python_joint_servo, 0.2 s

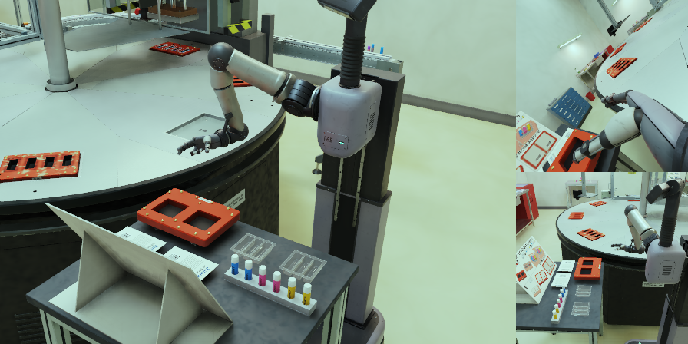R joints 141 47 -59 137 -48 102 96, 300 -422 1028, 97 24 -6, 23 -96 -16, 81, tips 13 -11 103, 20 89 104, 5 90 105, -9 34 55. Torso joints 825. Base. Camera 1545 567 1791, -76 -45 -47, -52 85 3
arm.servo_j([2.459, 0.821, -1.038, 2.387, -0.839, 1.777, 1.668])
arm.gripper.move(0.081)
arm.move_thumb(0.013, -0.011, 0.103)
arm.move_index(0.020, 0.089, 0.104)
arm.move_middle(0.005, 0.090, 0.105)
arm.move_ring(-0.009, 0.034, 0.055)
torso.move(0.825)
base.move(0.000, 0.000, 0.000)

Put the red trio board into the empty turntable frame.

arm.servo_j([2.386, 0.904, -0.758, 2.385, -0.647, 1.762, 1.387])
arm.move_thumb(0.013, -0.010, 0.103)
arm.move_ring(-0.008, 0.033, 0.056)
